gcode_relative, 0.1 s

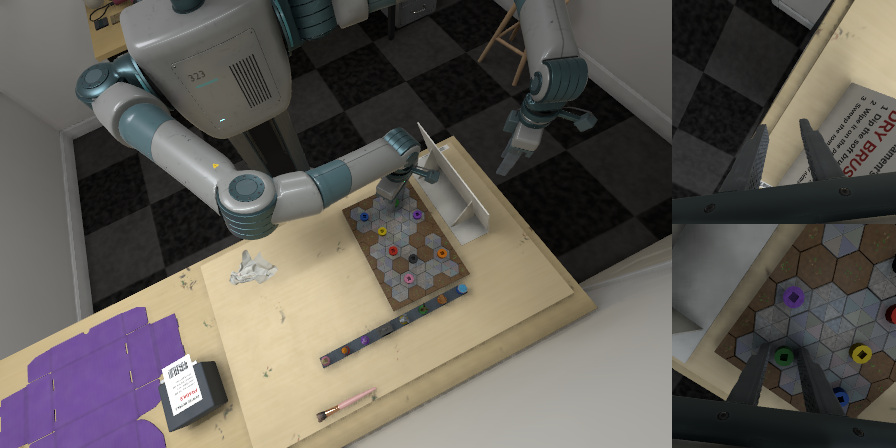R 438 266 877, 0 0 -100, 48 -88 0, 38. L 519 538 977, 1 -1 -100, 64 -77 1, 42. Base. Camera 778 36 1700, -40 5 -91, 43 89 -14

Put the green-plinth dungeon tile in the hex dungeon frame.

T1 G91 G1 X0.0 Y0.0 Z0.0 A0.0 B0.0 C0.0 S40.0
